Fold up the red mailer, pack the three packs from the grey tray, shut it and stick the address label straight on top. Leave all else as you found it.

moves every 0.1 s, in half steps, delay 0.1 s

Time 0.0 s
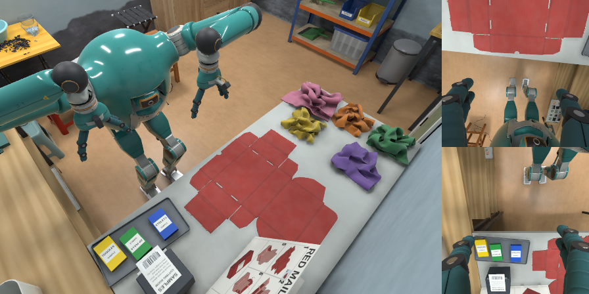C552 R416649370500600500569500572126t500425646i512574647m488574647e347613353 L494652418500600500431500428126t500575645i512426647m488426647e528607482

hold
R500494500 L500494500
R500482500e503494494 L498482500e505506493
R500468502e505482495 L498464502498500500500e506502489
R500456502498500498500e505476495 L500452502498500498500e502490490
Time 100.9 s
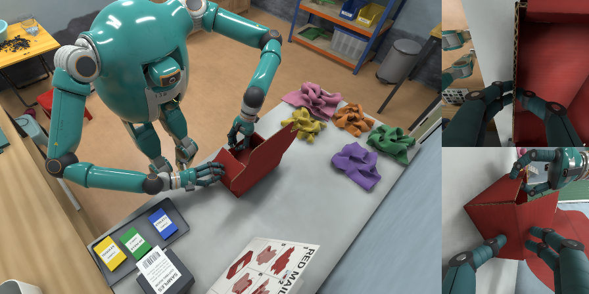C552 R501696371593522529521402506026t500481643i512529647m488519645e375671365 L520700406480596482564499423000t500506644i512493645m488493646e552633487

R506512503492494519500t500500501i500487497m500500501
R504516503492492519500t500489506i500494499m500505503
R505518505494492521500t500485507i500498500m500509504
R507518505494492521500t500487505i500499500m500509504e532448463
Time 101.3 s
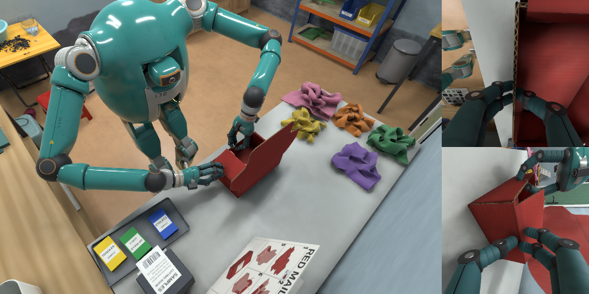C552 R502696372588534532532406512008t500492639i512522646m488512642e378661356 L520700406480596482564499423000t500506644i512493645m488493646e552633487

R509516506495494517500t500488504i500500501m500512505e528460473
R507514507495494513500m500512505e524474482
R506512509496496509500i500496500m500512505e518482489
Ri500494499m500512505
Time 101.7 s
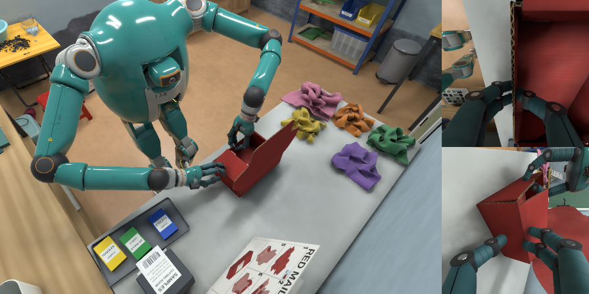C552 R502697371583544534541410516030t500477645i512529647m488519644e382652350 L520700406480596482564499424000t500506644i512492645m488493646e553633488

Ri500492499m500513505
R502502500500500500500i500491499 L502502498500500500500
Ri500490499m500514506
R504500501i500488498m500514504
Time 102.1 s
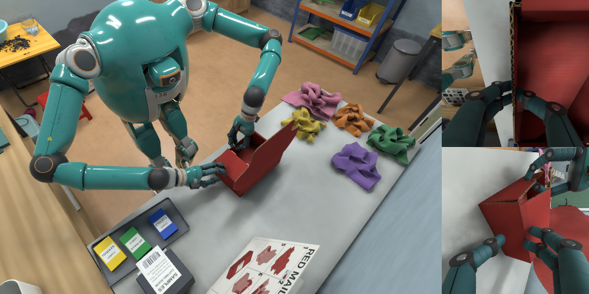C552 R502697371583545533542411516033t500475646i512530648m488521646e382652350 L520699407480596482565499424000t500506644i512492646m488493646e553633488

Ri500490498m500498499 L500502498
Rm500493497
Rm500492498
Ri500492498m500495499
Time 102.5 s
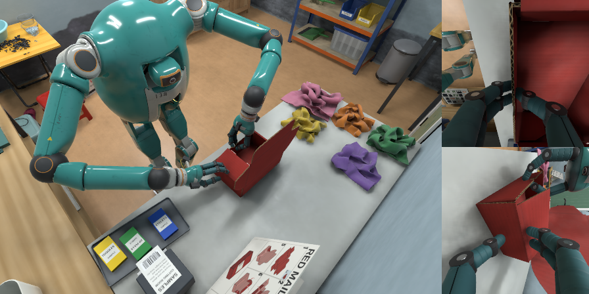C552 R502696371583544533541410516034t500475646i512525647m488528648e382651350 L520699407481596482565499424000t500506644i512492646m488493646e553633488

Ri500491498
R505512507493492517500 L498508498
R512516513482484537500 L496516497502500500500
R516514513473478556500i500492498 L494518497
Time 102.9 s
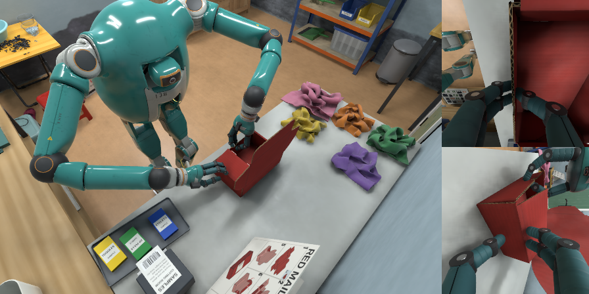C552 R503696372581548534544412519032t500475646i512524647m488524647e384649349 L520699407481597482565499424000t500506644i512492646m488493646e553633488

R519512508465474566500i500493498 L494518497502502502500
R520512504455474573500
R516514501448476575500i500496500
R514518501447480573500i500497500m500499499
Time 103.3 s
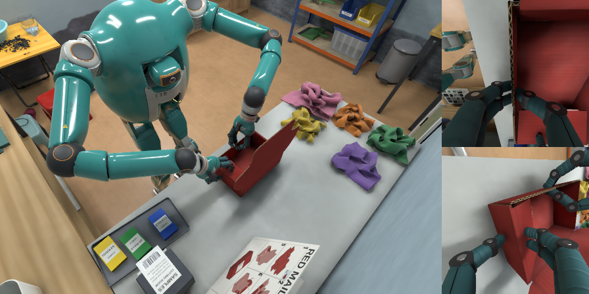C552 R506697374545584530570446547030t500475646i512521645m488525647e408633345 L520700407480596483564500424000t500506644i512492646m488493646e552633487

R512520502446482569500i500498501m500499499e660454566 L494518499502500500500
R508518500450488559500m500499499e640468576
R507514495456496548500i500499501e612486581
R505510495470500531500i500500501e570496559
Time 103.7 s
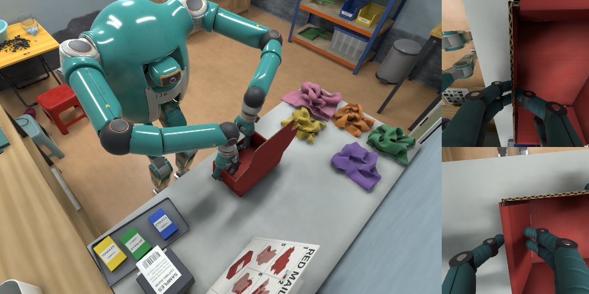C552 R508701375496600498575504566030t500475646i512520646m488524646e441624357 L520700406480597483565500424000t500506644i512492646m488493646e552633487

R503504496m500500501
R499504496495500503500i500501501 L496518499
hold
Rt500502500i500499500m500498500
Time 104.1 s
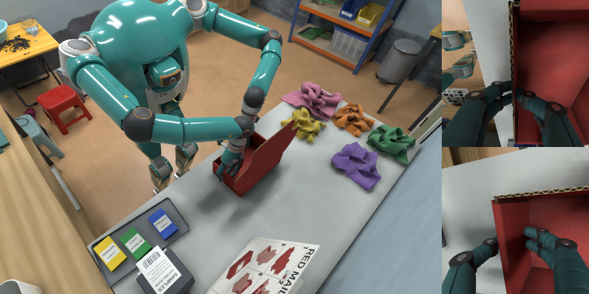C552 R508702374482597485573523564030t500475646i512521647m488524647e450623364 L520700406480597483565500424000t500506644i512492646m488493646e552633487

Rt500506500i500499500m500494500
R498502498m500499500
R497502495t500506500
R497502493t500506500
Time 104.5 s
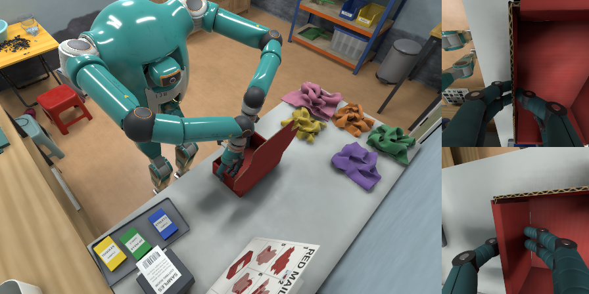C552 R508702374482597484573524564025t500480646i512521647m488522647e450623364 L520700406480596483565500424000t500506644i512492646m488493646e552634487

R497502495t500506500
Rt500505498i500494498m500493498
Ri500492498m500491498
Rt500505497i500491497m500490497
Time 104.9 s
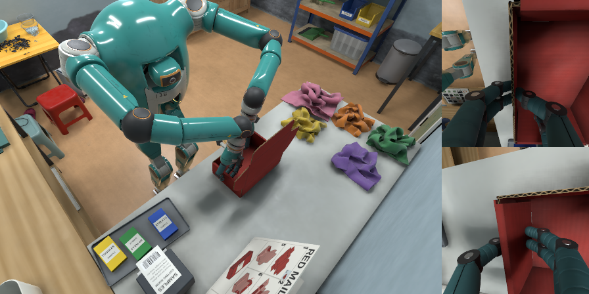C552 R507702374482597484573524564023t500484646i512523647m488524647e450623364 L520700406480596483564500424000t500506644i512492646m488493646e552634487

Rt500506497
Rt500508497i500492498
Ri500492498m500492498
Rt500509497i500491498m500491498
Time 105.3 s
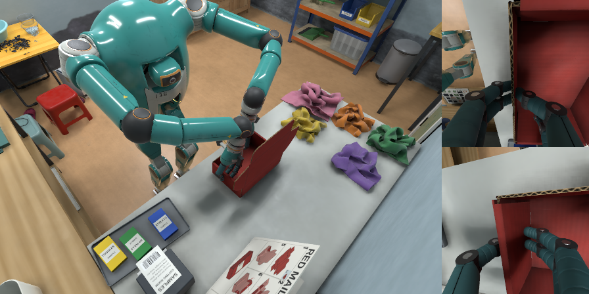C552 R507702374482597484573524564021t500484645i512521646m488522647e450623363 L520700406480596483564500424000t500506644i512492646m488493646e552634487

hold
Rt500504498i500496499m500496499
Rt500499500i500501500m500501500
Rt500498500i500502500m500502500
Rt500497500i500503500m500503500
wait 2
R502502500500500502500
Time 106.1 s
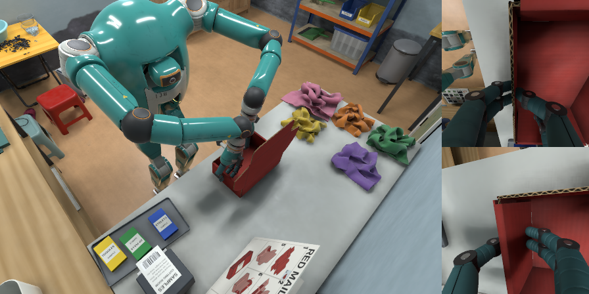C552 R507702374482597484573524564027t500481645i512524646m488525647e450623363 L520700406480596483564500424000t500506644i512492646m488493646e552633487

R506504503
R506504503498500502500
hold
hold
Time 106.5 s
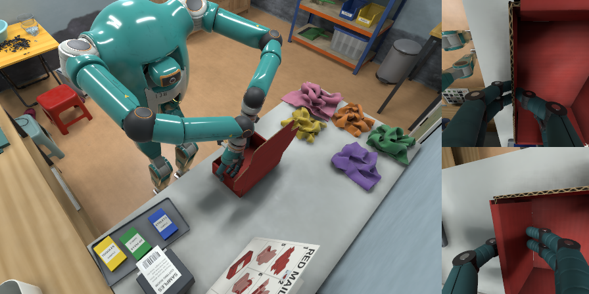C552 R508702374481597484573525564029t500479645i512525646m488526647e451623365 L520700406480596483564500424000t500506644i512492646m488493646e552634487

R500502498t500501500m500499500
Rt500514495i500490497m500489497
Rt500525488i500480493m500480493
Rt500531483i500476490m500475490
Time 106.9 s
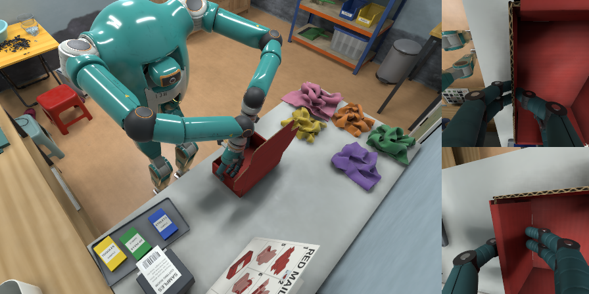C552 R508702374481597483573525564022t500482645i512521645m488522646e451623365 L520700406480596483564500424000t500506644i512492646m488493646e552634487

Ri500480492m500479492
Rt500528485i500480493m500480493
R507500505502500500500t500525486
Rt500524487i500489497
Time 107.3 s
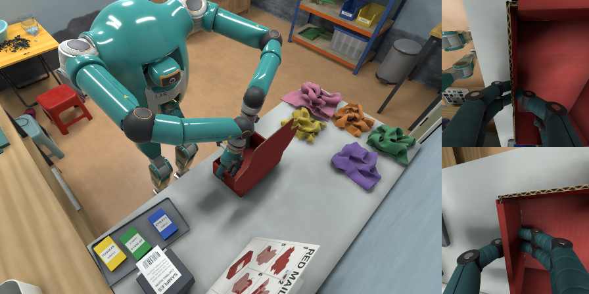C552 R507703373481597483573526564004t500490642i512510642m488512643e450623364 L520700406480597483565500424000t500506644i512492646m488493645e552633487

hold
hold
Rm500487495
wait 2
Rt500517491i500492497m500492497
Rt500504498i500498499m500498499
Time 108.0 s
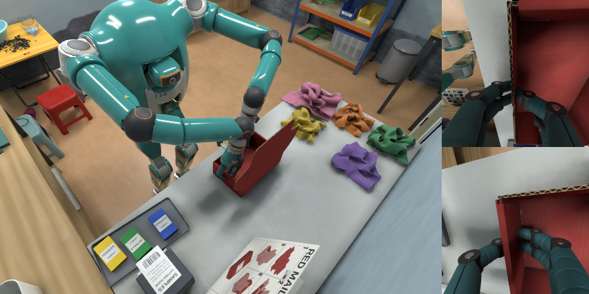C552 R507702373480597483573526563004t500489643i512510643m488512643e451623364 L520700406480597483565500424000t500506644i512492646m488493645e552633487

Rt500499500i500501500m500501500
Rt500498500i500503500m500503500
Rt500499499i500504500m500504500
Rt500500499m500503500
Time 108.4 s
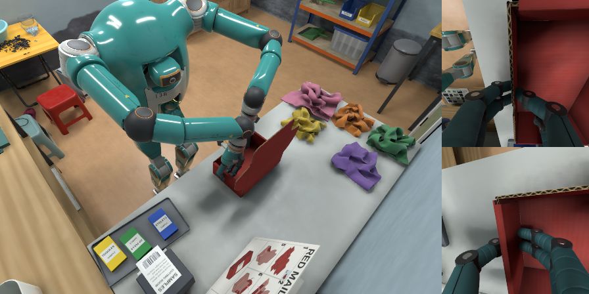C552 R508702374480597483573526564011t500484644i512512643m488513644e451623365 L520700406480597483565500424000t500506644i512492646m488493645e552633487

hold
hold
Rt500502499
hold
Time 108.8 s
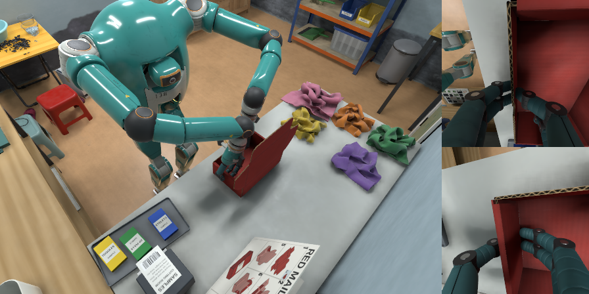C552 R508702374481597484573525564015t500483644i512514643m488515644e451623365 L520700406480597483565500424000t500506644i512492646m488493645e552633487

hold
Rt500503498
Rt500504498
hold
hold
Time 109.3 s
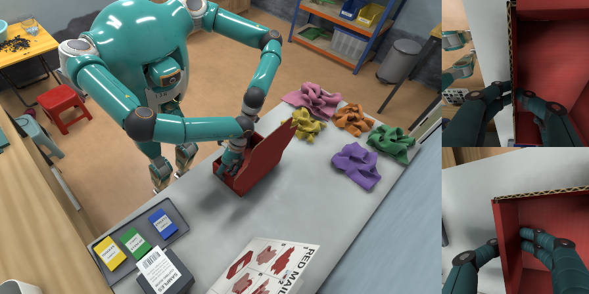C552 R508702374481597484573525564015t500483643i512514643m488515644e451623365 L520700406480597483565500424000t500506644i512492646m488493645e552633487

Rt500495500i500508501m500507501
Rt500482502i500518503m500518503
Rt500473502i500523503m500523503
R500500498t500479501i500519502
Rt500490500m500510500
